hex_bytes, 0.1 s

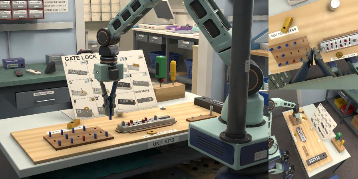R -96 418 1422, -1 100 -1, 86 1 51, 4. Base. Camera 1395, 0 23 97, 100 0 0

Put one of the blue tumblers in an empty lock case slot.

7FC8F381E800800800FFF800800800
